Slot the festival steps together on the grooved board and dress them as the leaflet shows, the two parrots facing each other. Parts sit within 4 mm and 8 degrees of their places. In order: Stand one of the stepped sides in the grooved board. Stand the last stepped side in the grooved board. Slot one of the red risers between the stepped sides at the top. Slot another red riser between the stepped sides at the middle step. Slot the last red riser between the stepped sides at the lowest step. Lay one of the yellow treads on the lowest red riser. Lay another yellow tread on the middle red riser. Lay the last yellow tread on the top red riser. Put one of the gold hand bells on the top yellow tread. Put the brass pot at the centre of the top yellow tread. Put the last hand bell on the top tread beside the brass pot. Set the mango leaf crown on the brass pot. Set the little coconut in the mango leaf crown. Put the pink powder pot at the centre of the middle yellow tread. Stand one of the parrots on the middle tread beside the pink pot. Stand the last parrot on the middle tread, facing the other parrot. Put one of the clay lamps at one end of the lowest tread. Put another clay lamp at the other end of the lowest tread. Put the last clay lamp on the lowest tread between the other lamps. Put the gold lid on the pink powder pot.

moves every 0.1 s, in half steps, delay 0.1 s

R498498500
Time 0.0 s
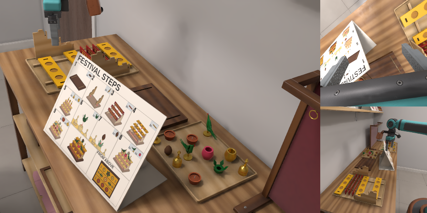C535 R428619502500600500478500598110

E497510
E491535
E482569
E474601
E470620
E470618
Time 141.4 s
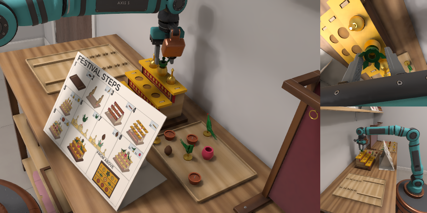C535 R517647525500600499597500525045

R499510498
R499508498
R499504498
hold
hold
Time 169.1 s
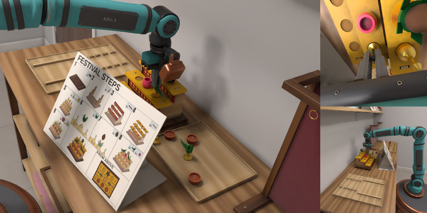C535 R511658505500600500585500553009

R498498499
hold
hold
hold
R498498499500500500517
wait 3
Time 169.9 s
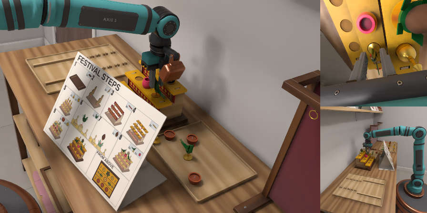C535 R511659505500600500585500553026

R499482494
R500458493
R514450471501502498500
R534468439501504498500
R555498405500508500500
R564520389500508500500
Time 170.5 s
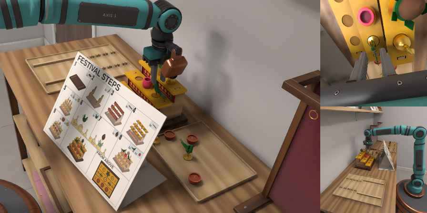C535 R513652501501600500585499552026

R566530386500508500500
R563532387500508500500
R564532387498508499500
R565532385498508499500
R564530389498506499500
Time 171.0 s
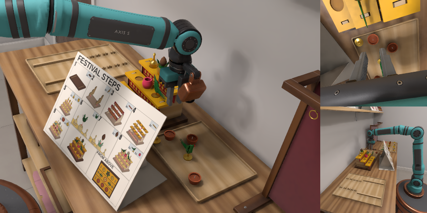C535 R529659474500600501588500547026

R561530392500506500500
R553524408498506499500
R540520428498506499500
R525510457
hold
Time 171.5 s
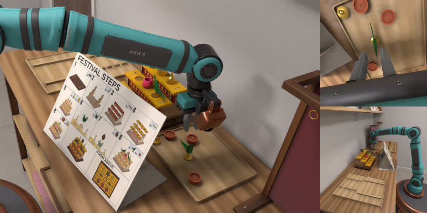C535 R540665455500600500590500543026

hold
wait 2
R498498499
hold
R497498501
hold
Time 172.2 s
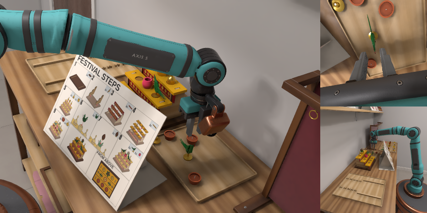C535 R542666452500600500591500542026

hold
hold
R498522499
R498548499
R498574499
R500578500
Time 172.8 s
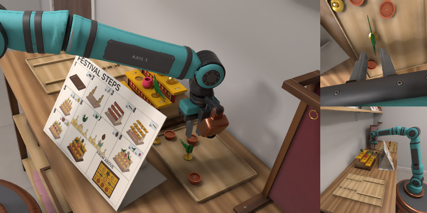C535 R542671452500600500591500542026

R497566501
R497550501
R497526501
R498510499
hold
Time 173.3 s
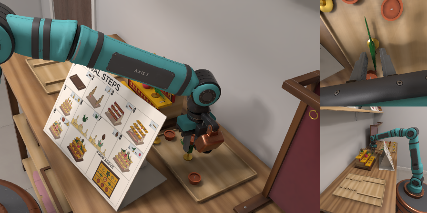C535 R542683453500600500591500542026

hold
hold
R498498499500500500474
hold
hold
hold
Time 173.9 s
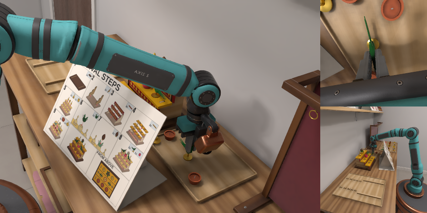C535 R542683452500600500591500542009

R499494502
R499472502
R497442503
R490408511
R482390525
R467392551500498500500
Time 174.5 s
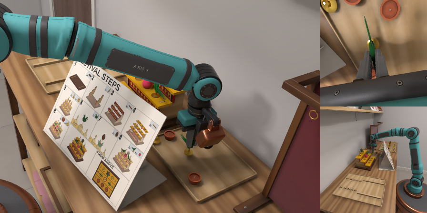C535 R541676453500600500591500542009

R455406574500496500500
R444424591500494500500
R440430598
R438438601502496501500
R437438600502496501500
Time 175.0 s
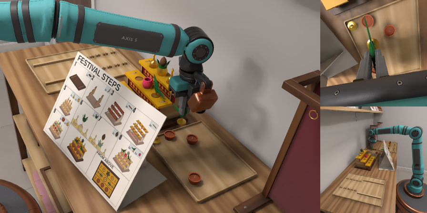C535 R532656468500600499590500545009

R436438600502494501500
R438438601502494501500
R439438601502494501500
R437438600502496501500
R438438601502496501500
